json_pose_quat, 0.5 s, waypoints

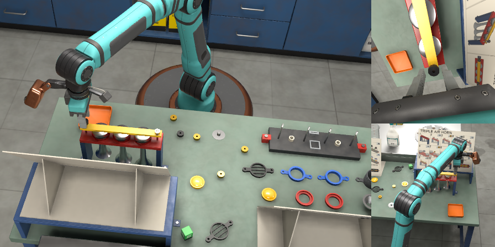R 647 -399 227, 0 0 -100, 100 -7 0, 37. Camera 1609 -147 1374, -64 4 -77, 0 100 5
{"arm": {"position": [0.647, -0.399, 0.227], "rotation": [0.002, -0.732, -0.681, -0.001], "gripper": 0.037}}

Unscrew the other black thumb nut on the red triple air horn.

{"arm": {"position": [0.648, -0.400, 0.219], "rotation": [-0.001, -0.740, -0.673, 0.002], "gripper": 0.014}}
